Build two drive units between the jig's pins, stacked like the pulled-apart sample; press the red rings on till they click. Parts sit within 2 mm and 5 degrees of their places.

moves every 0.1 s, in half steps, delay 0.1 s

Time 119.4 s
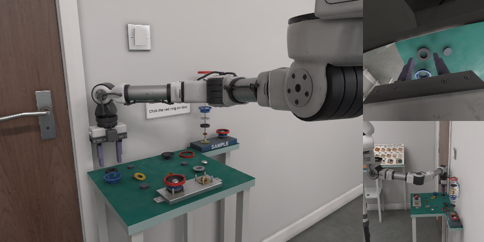C512 R440581454500600500584500554049e529521440

R500528500
R500522500
R500514500
R500506500
hold
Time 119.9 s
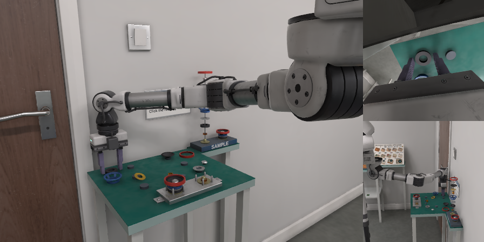C512 R440587454500600500584500554049e529524439

R500500500500500500488
hold
hold
hold
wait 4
R503486499e502502501
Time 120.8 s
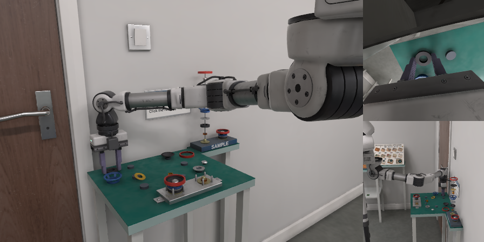C512 R440587454500600500584500554039e529524439

R509466496
R529440488
R553424481
R579430472
R596452465498500499500
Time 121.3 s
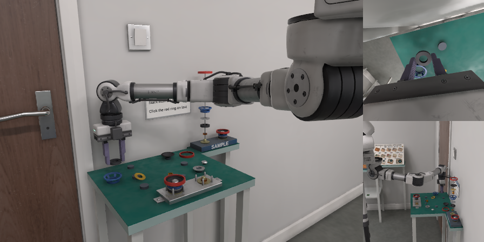C512 R446576452500600500584500554039e535520442

R605476461
R605492461
R603504460e603514498
R603510460e600518492
R605514461e603522485
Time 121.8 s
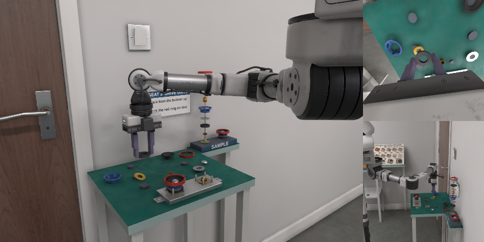C512 R472569442499600501584500554039e562519445

R605518461
R603522460
R603522460
R601520463498500499500e600518458
R593518466
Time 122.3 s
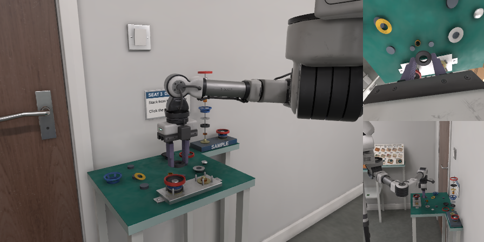C512 R499574432500600501584500554039e588523439

R570516471
R544510481498500499500
R523506492
hold
hold
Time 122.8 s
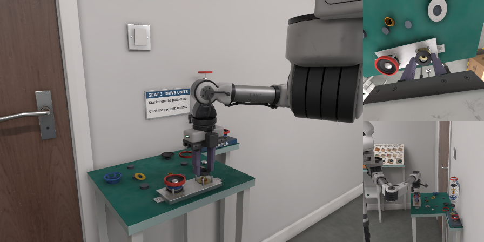C512 R515577426500600500584500554039e605525430

hold
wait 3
R500508500
R500516500
R498522499
R500522500
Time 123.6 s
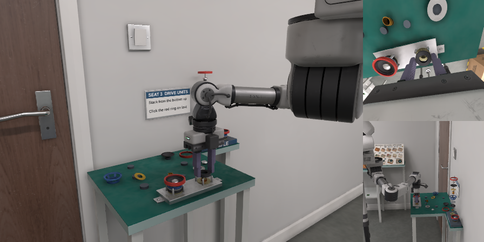C512 R515579427500600500584500554039e605526430

R500516500
R500510500500500500506
hold
hold
hold
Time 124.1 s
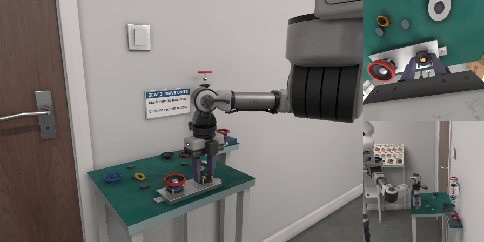C512 R515583427500600500584500554039e605528430

hold
hold
R500488500
R501474503e499494502
R499468515
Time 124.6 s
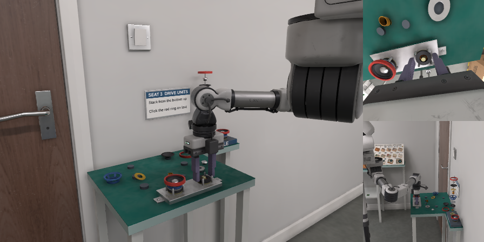C512 R515581427500600500584500554045e605527430

R498470533500500500504
R496482559
R495496581
R493510589
R493518585
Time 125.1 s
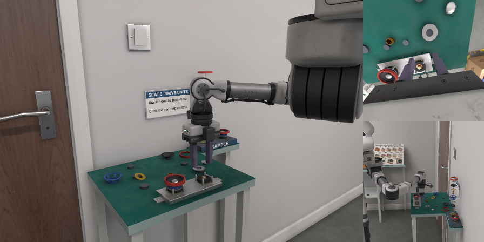C512 R514576440500600500584500554049e604524431

R496518563
R499512540e492510502
R500506518
hold
R500502500
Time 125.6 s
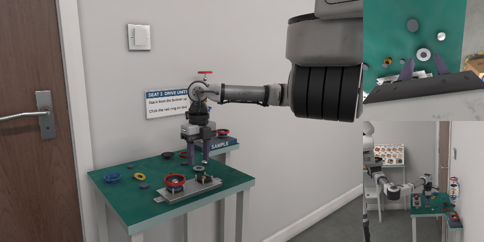C512 R513580452500600500584500554049e601525433

hold
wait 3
R500508500
R500518500
R500524500
R500524500
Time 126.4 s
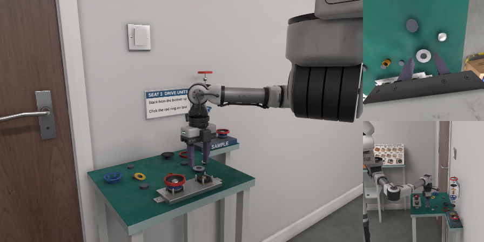C512 R513582452500600500584500554049e601526432

R502516501
R502510501
R500506500
hold
hold
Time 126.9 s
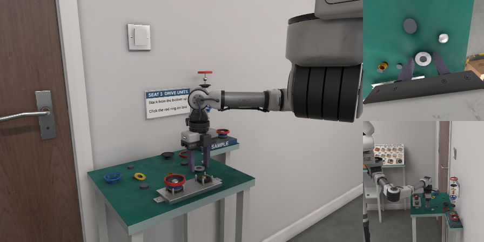C512 R513586452500600500584500554049e601527432

R500498500500500500488
hold
R500500500
hold
hold
hold
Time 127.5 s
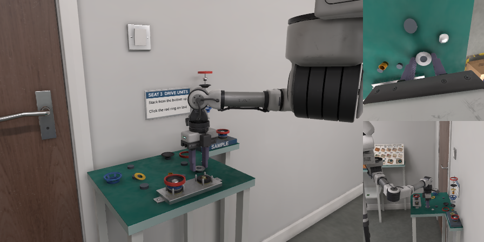C512 R513585452500600500584500554039e601527432

R500500500500500500497
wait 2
R500484496
R500466487
R503454461
R504456432
R504476407e514502491
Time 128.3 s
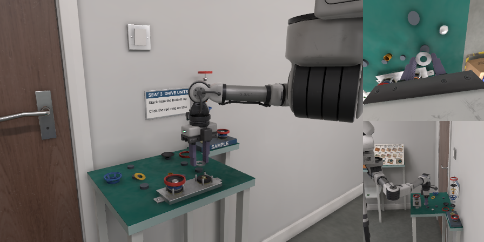C512 R514578447500600500584500554039e602525432

R505496401
R505508419
R504508446
R501506473
R500502491
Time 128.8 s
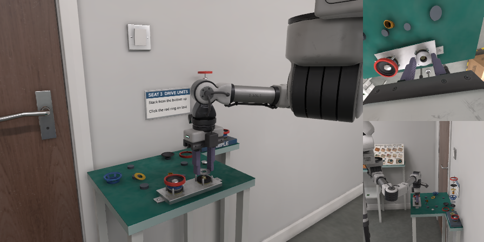C512 R515578427500600500584500554039e604526430

hold
hold
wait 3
R500510500
R500518500
R500518500
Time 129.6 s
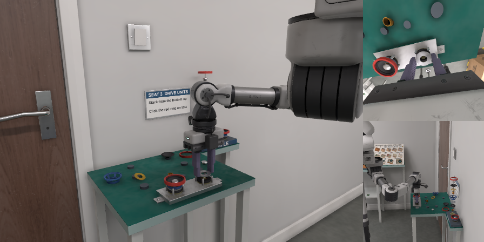C512 R515579427500600500584500554039e604526430

R500512500500500500506
hold
hold
hold
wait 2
R496484500
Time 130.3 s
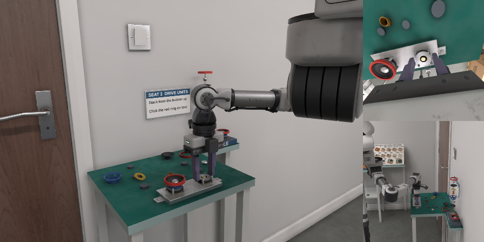C512 R515581427500600500584500554045e605527430

R488468501500500500519
R465452506
R440446511
R414460513e409482547
R397482515e397492545
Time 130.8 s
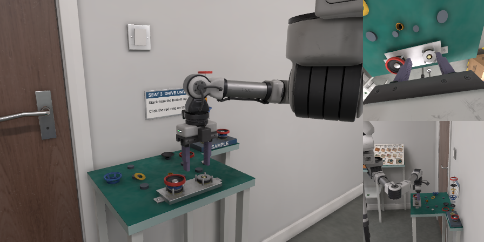C512 R508572428500600500584500554064e597522435

R391496517e387496537
R390502519e392496528
R390510516502500501500e394498520
R389518518e391502512
R389526518e395506505
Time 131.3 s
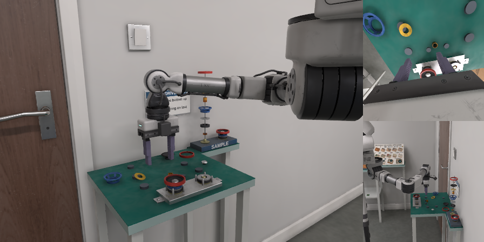C512 R480570432500600499584500554064e568521444

R390532519e399510498
R393532518
R400530517
R425522512
R452516509
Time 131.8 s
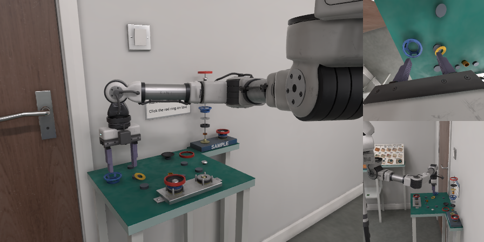C512 R451577436501600499584500554064e541522443

R477508506
hold
hold
hold
hold
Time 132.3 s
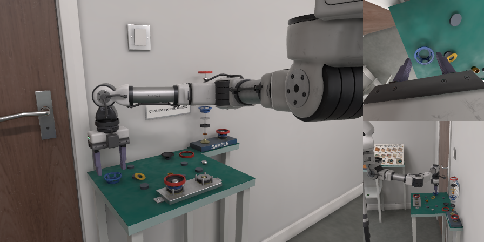C512 R445579437500600499584500554064e535523441

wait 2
R503512499
R504524500
R504524500
R500516500
hold
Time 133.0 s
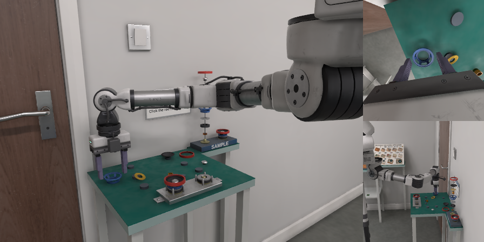C512 R446583437500600500584500554064e535524441

R500504500
hold
R501500498500500500488
hold
R500500500
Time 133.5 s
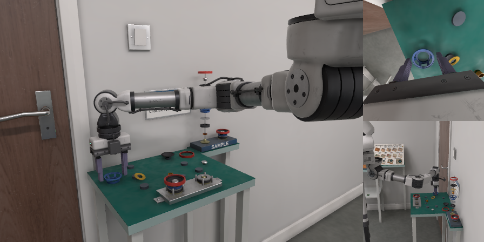C512 R446584437500600500584500554064e535525441

hold
hold
hold
R503484499
R510466498
R534440496
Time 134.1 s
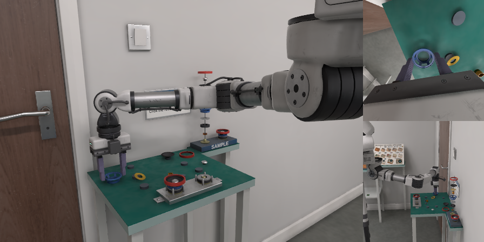C512 R446583437500600500584500554054e536524441

R559422491e556472514
R586432487e577480514
R603454485
R610480484
R611496482
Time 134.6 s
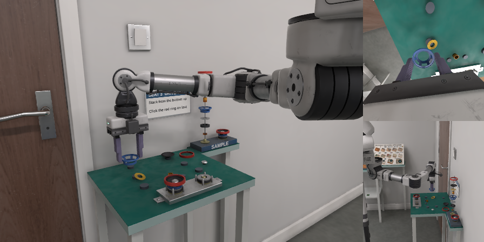C512 R463568434500600500584500554054e552519445

R611508482
R611514482e605520481
R610520481
R610526481
R609526483
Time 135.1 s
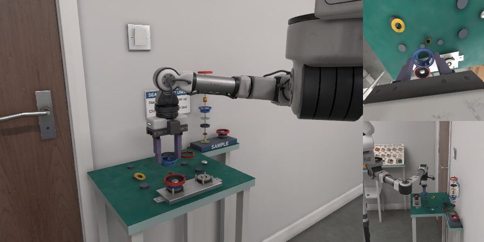C512 R492569430499600501584500554054e580522441

R600524483
R575518488498500499500
R548510491e547510471
R522506496
R507502499
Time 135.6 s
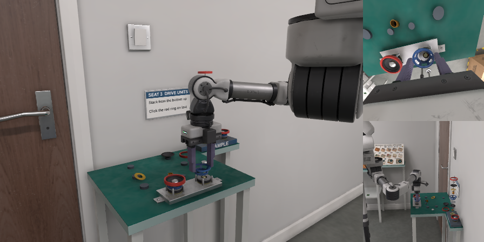C512 R514574427499600500584500554054e603525431

hold
hold
R500500500
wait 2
R500506500
R500514500
R500514500
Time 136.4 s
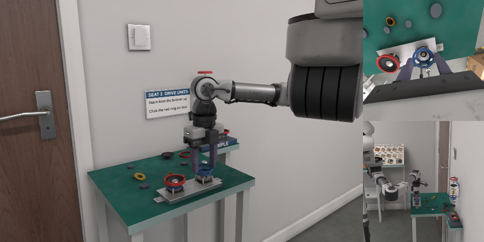C512 R515575426500600500584500554054e604525430

R500508500
R500504500
hold
hold
hold
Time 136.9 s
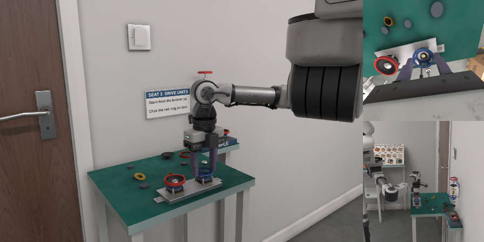C512 R515577426500600500584500554054e604526430

hold
R500500500500500500506
hold
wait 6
R499488502
R494476503500500500465
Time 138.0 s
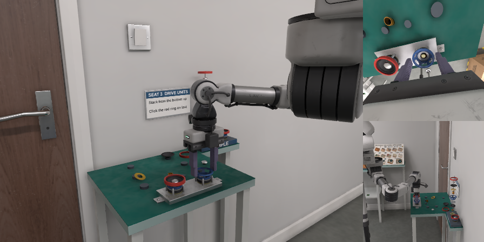C512 R515577426500600500584500554060e604526430

R478464511
R460462520
R438478531
R424502536e427500536
R420528539e420514530
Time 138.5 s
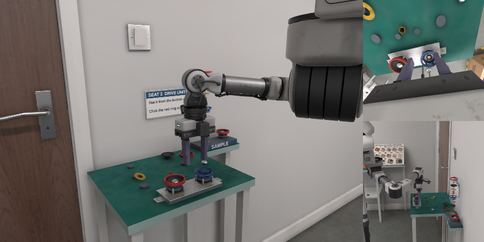C512 R507570430500600500584500554045e596522436

R427544536e431520522
R445544527e445518514
R464532517
R484518509
hold
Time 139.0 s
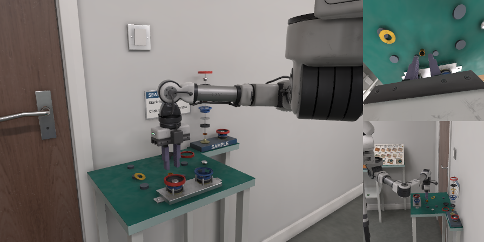C512 R490578438500600499584500554025e580525441

hold
hold
hold
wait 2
R500512500
R500522500
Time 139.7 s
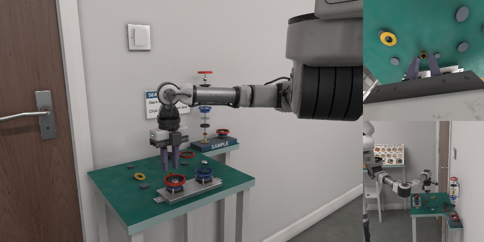C512 R490579439500600500584500554025e580526441

R500524500
R500516500
R500508500
hold
hold
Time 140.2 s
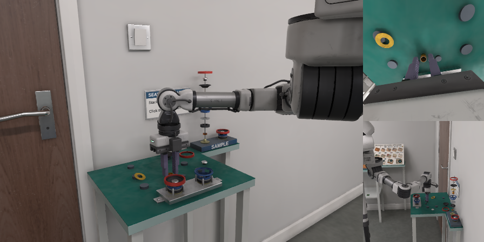C512 R490584439500600500584500554025e580528440

R500500500500500500488
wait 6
R500500500500500500497
hold
hold
R501488498
R506472497
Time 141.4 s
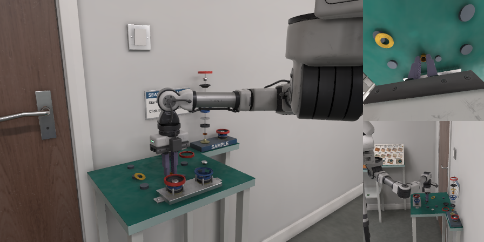C512 R490584439500600500584500554015e580528440

R524450490
R543438480e538474493
R564444469e561480483
R580464461e571492472
R582482460
